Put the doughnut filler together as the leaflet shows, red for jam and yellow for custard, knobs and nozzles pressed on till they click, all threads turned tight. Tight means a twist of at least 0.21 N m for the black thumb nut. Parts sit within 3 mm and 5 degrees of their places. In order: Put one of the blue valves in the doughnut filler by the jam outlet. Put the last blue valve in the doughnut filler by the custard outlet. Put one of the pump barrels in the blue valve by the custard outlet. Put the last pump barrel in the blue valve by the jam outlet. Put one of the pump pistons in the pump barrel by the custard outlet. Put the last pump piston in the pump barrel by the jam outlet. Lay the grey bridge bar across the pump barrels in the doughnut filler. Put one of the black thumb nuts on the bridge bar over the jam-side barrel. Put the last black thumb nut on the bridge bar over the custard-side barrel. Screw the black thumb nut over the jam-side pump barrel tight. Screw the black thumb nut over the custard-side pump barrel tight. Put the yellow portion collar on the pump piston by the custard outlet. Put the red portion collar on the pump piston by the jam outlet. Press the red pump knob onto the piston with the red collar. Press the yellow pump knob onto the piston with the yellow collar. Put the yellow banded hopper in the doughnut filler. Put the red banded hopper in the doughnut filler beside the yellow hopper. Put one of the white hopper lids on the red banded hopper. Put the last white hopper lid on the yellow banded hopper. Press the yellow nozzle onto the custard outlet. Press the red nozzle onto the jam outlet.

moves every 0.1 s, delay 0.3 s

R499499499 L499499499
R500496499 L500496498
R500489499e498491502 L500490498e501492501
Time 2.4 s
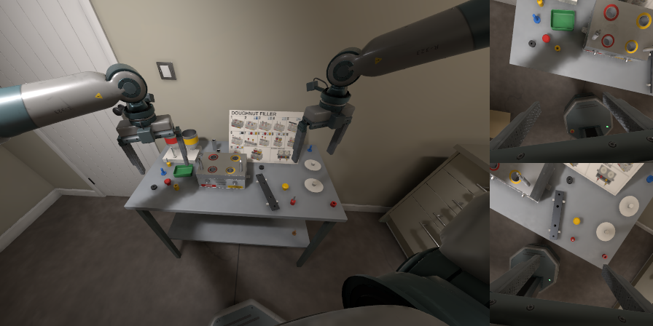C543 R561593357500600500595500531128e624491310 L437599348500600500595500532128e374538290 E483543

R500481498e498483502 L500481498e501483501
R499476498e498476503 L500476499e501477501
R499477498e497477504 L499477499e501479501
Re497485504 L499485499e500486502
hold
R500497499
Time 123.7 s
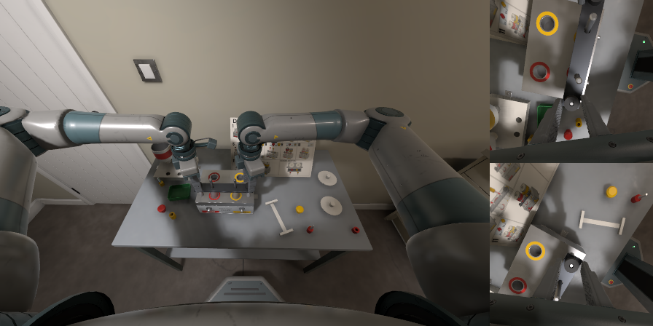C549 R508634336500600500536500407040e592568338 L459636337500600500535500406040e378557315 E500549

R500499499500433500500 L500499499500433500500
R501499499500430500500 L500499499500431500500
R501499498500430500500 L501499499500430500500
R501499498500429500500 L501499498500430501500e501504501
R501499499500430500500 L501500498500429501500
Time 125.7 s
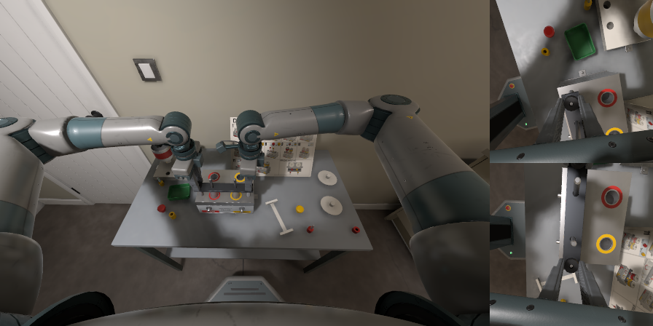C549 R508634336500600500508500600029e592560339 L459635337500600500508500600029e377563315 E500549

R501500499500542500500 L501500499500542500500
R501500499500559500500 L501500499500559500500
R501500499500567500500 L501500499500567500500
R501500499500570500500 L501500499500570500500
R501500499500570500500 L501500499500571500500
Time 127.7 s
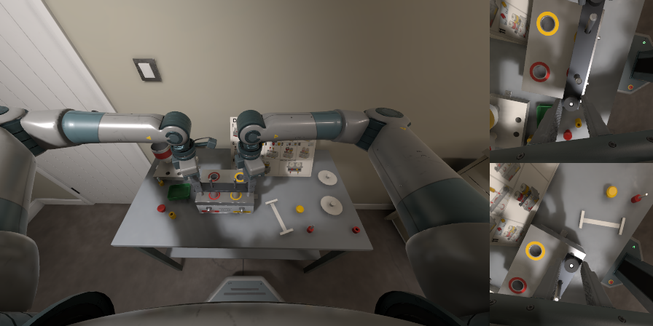C549 R508634336500600500535500406040e592568338 L459635336500600500535500406040e378557315 E500549

R501500499500478500500e502496500 L500499499500478500500
R501500499500457500500 L500499499500457500500
R501499499500439500500 L500499499500439500500
R501499499500432500500 L501500499500432500500e502503501
R500499499500430500500 L501500499500430500500
R500499499500430500500 L501499499500430500500
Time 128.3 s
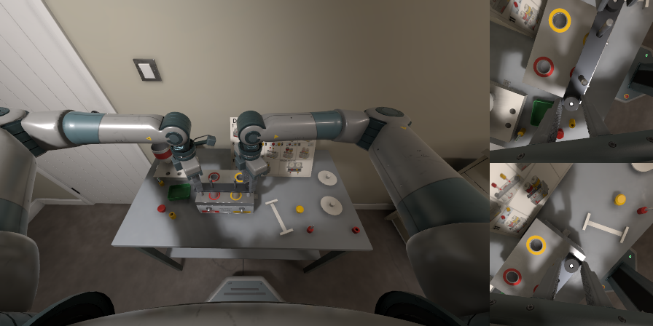C549 R508634336500600500558500418040e592568338 L459635336500600500557500418040e377557315 E500549

R501499498500430500500 L501499499500430500500
R501499498500429500500 L501499499500429500500
R501499499500429500500 L500499499500429500500e501506500
R501499499500429500500 L501499499500429500500
R501499499500429500500e499491501 L501499499500429500500
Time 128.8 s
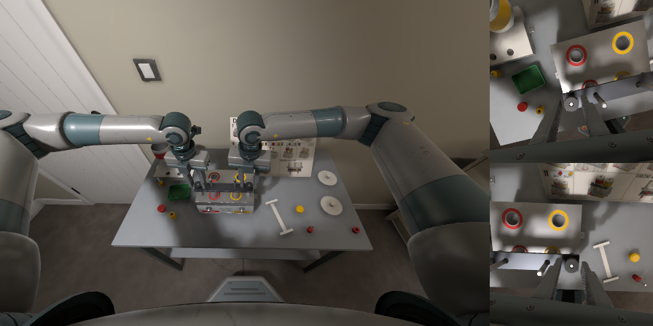C549 R508634336500600500600500499040e592565338 L459635337500600500600500499040e377559315 E500549

R501499499500429500500 L501499499500430500500
R500499499500429500500 L501499499500430500500e500504500
R500499499500433500500 L500499499500433500500
R500499499500451500500 L501499499500451500500
L501499499500471500500
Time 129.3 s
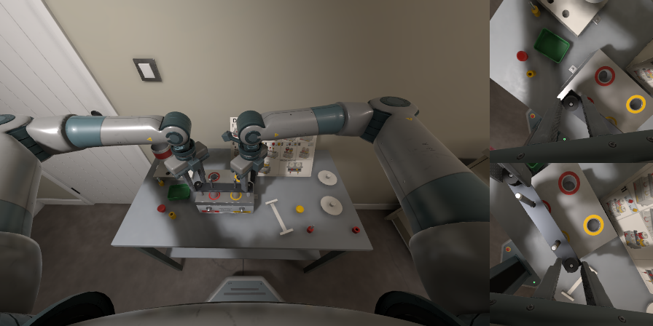C549 R508634336500600500557500582040e592561339 L459635337500600500558500582040e377561315 E500549

L501499499
R501500499500496501460 L501499499500496500460
hold
hold
hold
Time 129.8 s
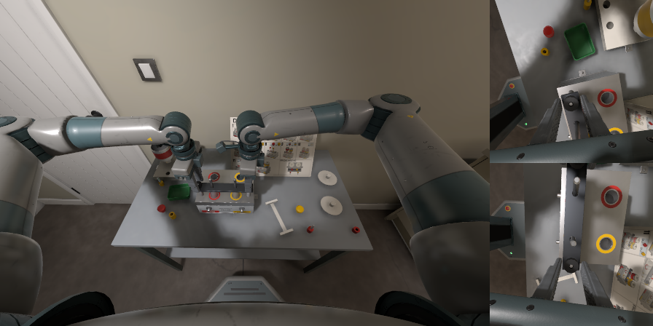C549 R508634336500600500509500600040e592560339 L459635337500600500508500600040e377562314 E500549

R501500499500504500500 L501500499500504500500
R501500499500522500500 L501500499500522500500
R501500499500543500500 L501500499501543500500
R501500499500559500500 L501500499500559500500
R501500499500567500500 L501500499500567500500e502494502
R501500499500569500500 L501500499500570500500
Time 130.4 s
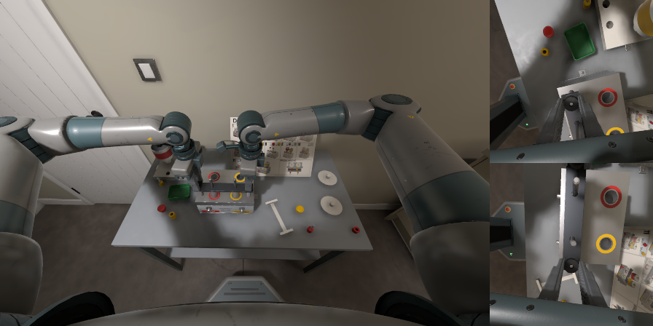C549 R508634336500600500513500599029e593560339 L459635337500600500513500599029e377562315 E500549

R501500499500571500500e499504500 L501499499500571500500
R501500498500571500500 L501499499500571500500
R501500498500571500500 L501499499500570500500e500495501
R501500498500571500500 L501499499500570500500
R501500498500570500500 L501499499500571500500
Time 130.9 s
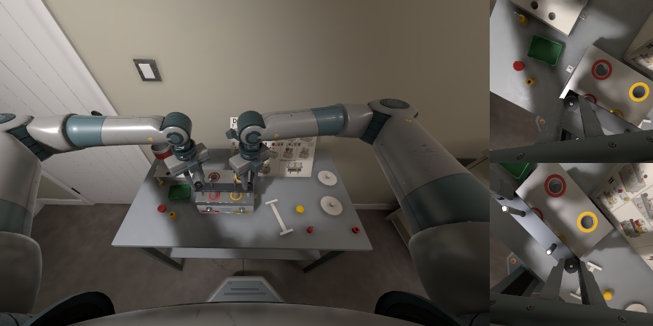C549 R508634337500600500584500555029e593563338 L459635337500600500584500554029e378560315 E500549

R500500498500571500500 L501499499500571499500e500495500
R500499498500571500500 L501499499500571500500
R500499498500571500500 L501499499500571500500
R500499498500567500511 L501499499500567500511
R500499498500549501500 L501499499500549500500
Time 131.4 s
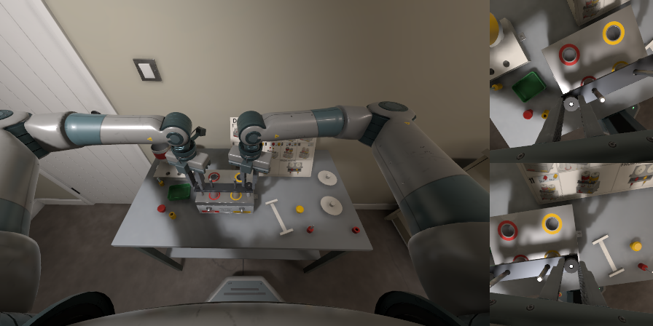C549 R508634336500600500593500462029e593565338 L459635336500600500592500462029e378559315 E500549

L500499499500528500500
R501499500500512500500
L500499499500504500500
hold
hold
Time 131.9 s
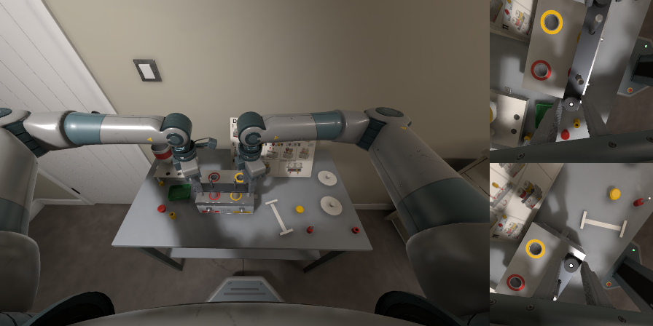C549 R508634336500600500538500408040e593568338 L459636336500600500538500408040e378558315 E500549

hold
R500499498500481500500 L501499499500481500500e501499501
R500499498500463500500 L501499499500463500500
R500499499500448500500 L501499499500448500500
R501499499500443500500 L501499499500443500500
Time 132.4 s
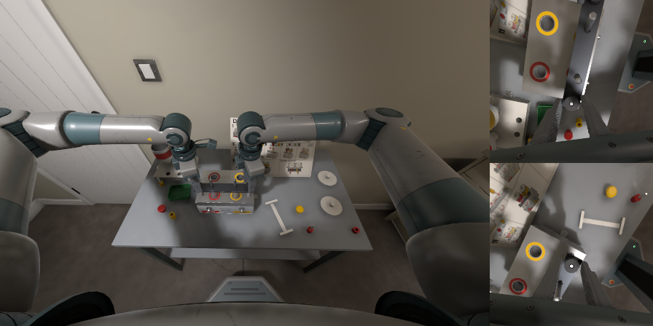C549 R508635336500600500535500406040e593568338 L459636336500600500535500406040e378558315 E500549

R501499499500441500500 L501499499500441500500e502504501
R501499499500440500500 L501499499500441500500
R501500499500440500500 L501499499500440500500
R501499499500443500500 L501499499500443500500
R501499499500459500500 L500499499500458500500
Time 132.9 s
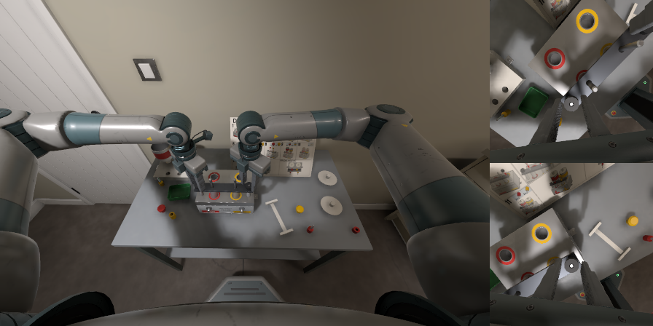C549 R508634336500600500583500444040e592566338 L459635337500600500583500444040e378558315 E500549

R501499499500476500500
hold
R500499499500497500461 L501499499500497500460
hold
R500499499
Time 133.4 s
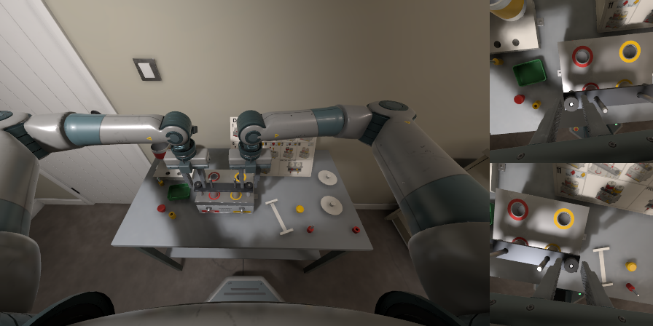C549 R508634336500600500600500507040e593564338 L459635337500600500600500507040e377559315 E500549

hold
R500499499500503500500 L501500499500503500500
R500499499500518500500 L501500499500518500500
R500499499500536500500 L501500499500536500500e502494502
R500499499500550500500 L501500499500551500500
R500499499500557500500 L501500499500557500500
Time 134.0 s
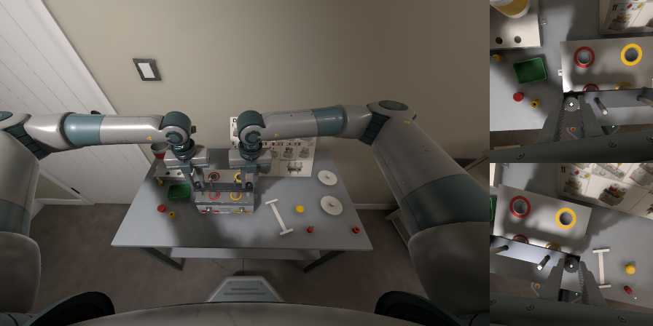C549 R508634336500600500600500509029e592564338 L459635337500600500600500509028e377559315 E500549

R500499499500559500500 L500500499500559500500
R500499499500560500500e502506499 L500500499500560500500
R500499499500560500500 L500500499500560500500
R500499499500557500511 L500500499500557500511
R500499499500542500500 L500500499500542500500
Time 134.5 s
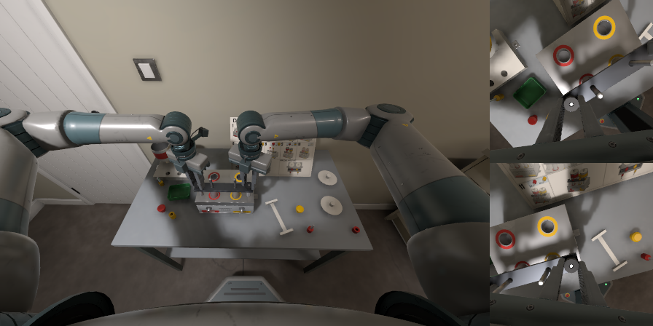C549 R508634336500600500587500451029e592566338 L459635337500600500587500451028e378558315 E500549

hold
R501500499500510500500
hold
hold
hold
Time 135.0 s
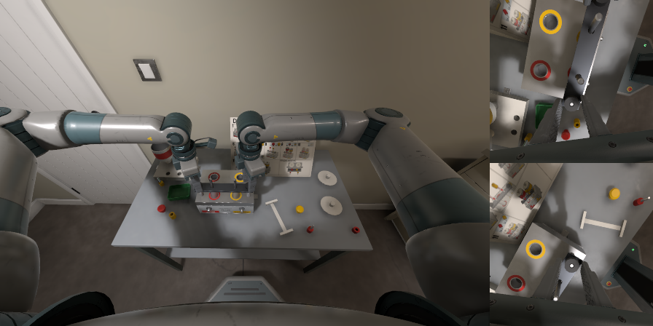C549 R508634336500600500538500407040e592568338 L459636337500600500537500407039e378557315 E500549

hold
R501499498500479500500 L501499499500479500500
R501499498500459500500 L501499499500459500500e499500500
R501499499500441500500 L501499499500442500500
R500499499500435500500 L501499499500435500500
